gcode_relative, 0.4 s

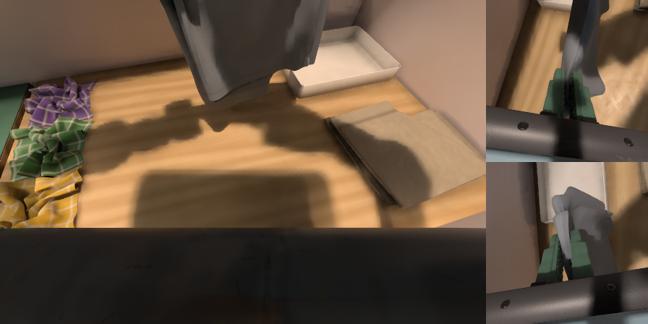R 609 -86 1120, 50 -39 -77, -85 -37 -37, 11. L 537 81 1116, 49 -40 -77, -86 -35 -37, 8. Base. Head 0 62. Camera 203 0 1214, 47 0 -88, 0 -100 0

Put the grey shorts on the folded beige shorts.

T1 G91 G1 X-0.5 Y0.0 Z0.5 A0.4 B0.1 C0.0 S5.8
T2 G91 G1 X0.0 Y0.0 Z0.0 A0.0 B0.0 C0.0 S5.7
M100 (base) -4.3 -2.9 -3.4
